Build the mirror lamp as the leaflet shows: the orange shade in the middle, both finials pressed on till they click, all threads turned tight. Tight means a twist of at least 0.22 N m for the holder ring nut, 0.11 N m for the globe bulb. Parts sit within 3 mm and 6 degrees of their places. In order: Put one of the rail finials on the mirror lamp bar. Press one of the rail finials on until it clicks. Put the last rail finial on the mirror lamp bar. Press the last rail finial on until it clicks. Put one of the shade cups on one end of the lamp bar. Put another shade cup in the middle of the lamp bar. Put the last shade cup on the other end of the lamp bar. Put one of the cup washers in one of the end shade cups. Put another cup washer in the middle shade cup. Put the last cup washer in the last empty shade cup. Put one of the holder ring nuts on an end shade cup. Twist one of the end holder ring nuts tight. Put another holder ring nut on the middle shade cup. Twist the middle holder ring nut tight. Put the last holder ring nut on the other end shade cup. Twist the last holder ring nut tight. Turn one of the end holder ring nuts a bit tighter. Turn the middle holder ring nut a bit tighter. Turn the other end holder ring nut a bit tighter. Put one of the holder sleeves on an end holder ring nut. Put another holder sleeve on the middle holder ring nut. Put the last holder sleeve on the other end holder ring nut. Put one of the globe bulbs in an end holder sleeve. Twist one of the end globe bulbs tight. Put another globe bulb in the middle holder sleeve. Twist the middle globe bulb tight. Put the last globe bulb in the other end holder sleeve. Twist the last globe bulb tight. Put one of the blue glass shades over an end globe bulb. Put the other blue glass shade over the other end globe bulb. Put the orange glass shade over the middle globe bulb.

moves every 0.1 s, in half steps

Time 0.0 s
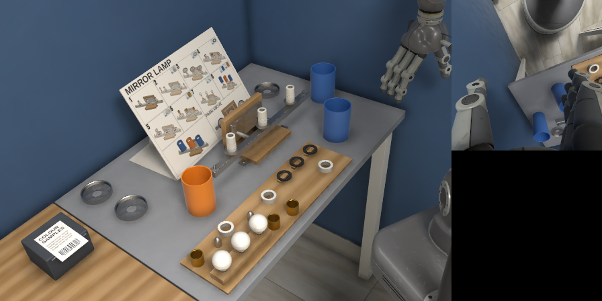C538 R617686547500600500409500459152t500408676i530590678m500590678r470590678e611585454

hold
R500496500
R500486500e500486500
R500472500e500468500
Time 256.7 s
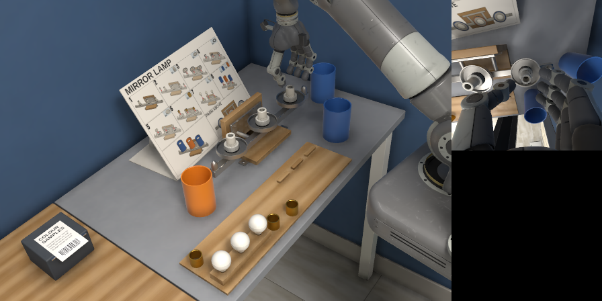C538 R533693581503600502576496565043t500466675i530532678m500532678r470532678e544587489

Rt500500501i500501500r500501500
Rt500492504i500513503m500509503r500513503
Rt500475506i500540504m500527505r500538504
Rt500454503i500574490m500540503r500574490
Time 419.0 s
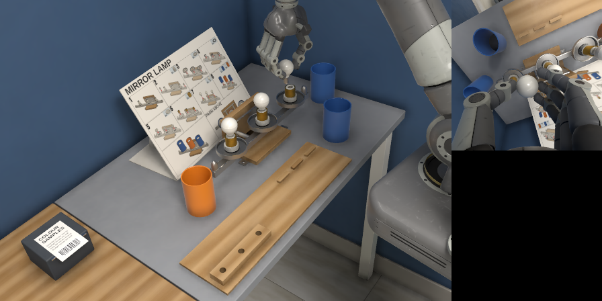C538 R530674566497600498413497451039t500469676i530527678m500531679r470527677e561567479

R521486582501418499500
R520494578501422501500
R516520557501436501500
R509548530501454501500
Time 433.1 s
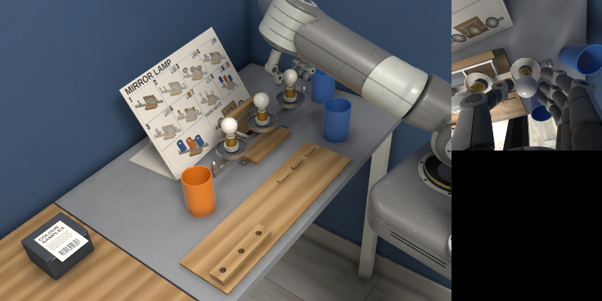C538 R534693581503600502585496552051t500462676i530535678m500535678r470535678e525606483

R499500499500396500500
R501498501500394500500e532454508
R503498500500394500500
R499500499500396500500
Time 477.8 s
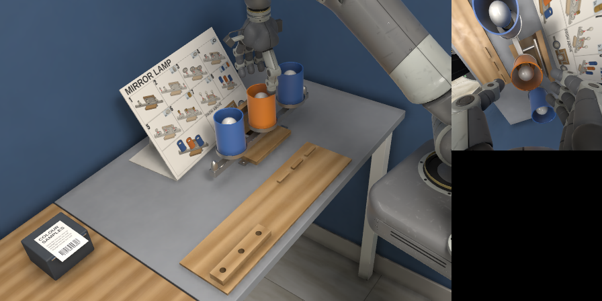C538 R511674553498600503457496590092t500442676i530555678m500558678r470555678e541574462

R499430499e519482490
R500438500e516486493
R501452501m500499500
R500468500
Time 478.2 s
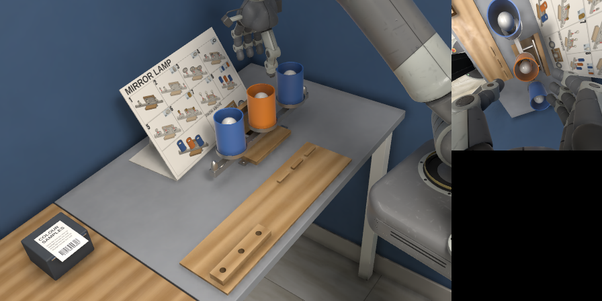C538 R511662553498600503457496590091t500442676i530556678m500557678r470556678e545570460

R500484500
R500494500
hold
hold
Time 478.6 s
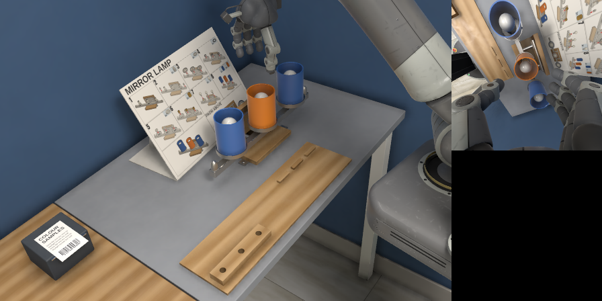C538 R511660553498600503457496590091t500442676i530556678m500556678r470556678e546570460

hold
hold
hold
hold
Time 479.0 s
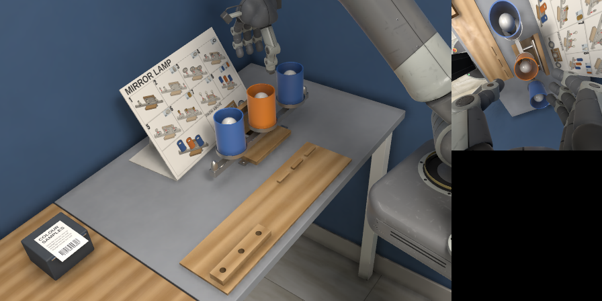C538 R511660553498600503457496590091t500442676i530556678m500556678r470556678e546570460

hold
hold
hold
hold
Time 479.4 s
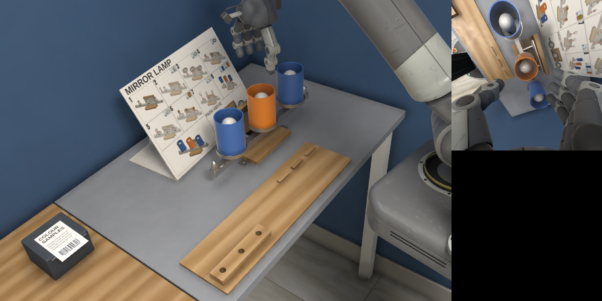C538 R511660553498600503457496590091t500442676i530556678m500556678r470556678e546570460

done
